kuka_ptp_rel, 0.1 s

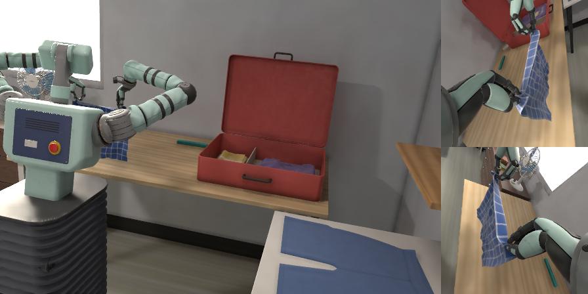R joints 109 63 -64 114 123 -84 61, 449 -46 312, -12 0 -99, 70 71 -8, 0, tips 14 37 102, 18 48 105, 3 48 104. L joints 126 88 -91 118 136 -70 31, 449 178 313, -12 0 -99, -71 70 8, 0, tips 11 -39 101, 18 -45 104, 4 -43 103. Torso joints 187. Base. Camera -1209 -915 748, 93 22 -31, 25 -96 8

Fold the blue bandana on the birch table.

R: PTP_REL {A1 -0.08, A2 0.04, A3 0.01, A4 0.01, A5 -0.04, A6 0.03, A7 -0.07}
L: GRIP(0.1)
